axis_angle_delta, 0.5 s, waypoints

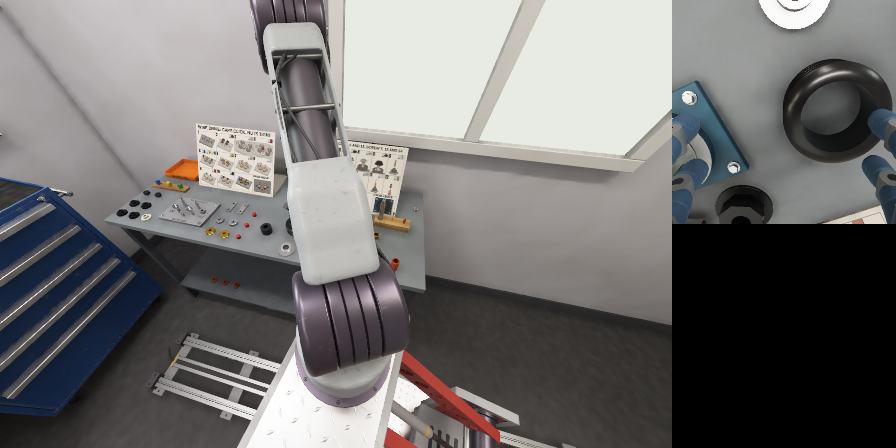R 522 -411 884, 1 -1 -100, 98 -21 1, 118, tips 18 -67 147, 18 67 147, -18 67 147, -18 -67 147. Base. Camera 160 117 1518, 28 -63 -72, -91 -41 0

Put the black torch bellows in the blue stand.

position: 5.2 -0.3 -1.4; rotation: 0.00 0.01 1.00 22.4; gripper: 11.8; thumb: 0.0 0.0 0.1; index: 0.0 0.0 0.0; middle: 0.0 0.0 0.0; ring: 0.0 0.0 0.0
base: 0.0 0.0 0.0
